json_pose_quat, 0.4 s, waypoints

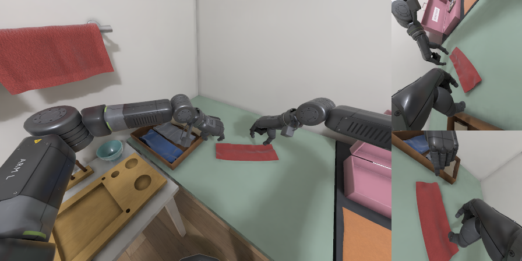R 612 -158 852, 6 -1 -100, 63 78 3, 25, tips 15 19 124, 15 75 126, 6 44 74, -10 40 66, -22 39 60. L 573 39 859, 37 4 -93, -11 99 0, 25, tips 15 -19 124, 15 -75 126, 6 -43 74, -10 -40 66, -21 -39 59. Base. Head 12 32. Camera 171 18 1262, 73 17 -66, 20 -98 -4
{"right": {"position": [0.612, -0.158, 0.852], "rotation": [0.033, 0.332, 0.943, 0.005], "gripper": 0.025, "thumb": [0.015, 0.019, 0.124], "index": [0.015, 0.075, 0.126], "middle": [0.006, 0.044, 0.074], "ring": [-0.010, 0.040, 0.066], "little": [-0.022, 0.039, 0.060]}, "left": {"position": [0.573, 0.039, 0.859], "rotation": [0.188, -0.056, 0.980, 0.011], "gripper": 0.025, "thumb": [0.015, -0.019, 0.124], "index": [0.015, -0.075, 0.126], "middle": [0.006, -0.043, 0.074], "ring": [-0.010, -0.040, 0.066], "little": [-0.021, -0.039, 0.059]}, "base": [0.000, 0.000, 0.000], "head": [0.202, 0.550]}

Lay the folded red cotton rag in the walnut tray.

{"right": {"position": [0.605, -0.206, 0.842], "rotation": [0.101, 0.113, 0.988, -0.003], "index": [0.015, 0.075, 0.125], "little": [-0.021, 0.039, 0.059]}, "left": {"position": [0.570, 0.009, 0.843], "rotation": [0.187, -0.060, 0.980, 0.012], "thumb": [0.015, -0.019, 0.125], "middle": [0.006, -0.044, 0.074]}}
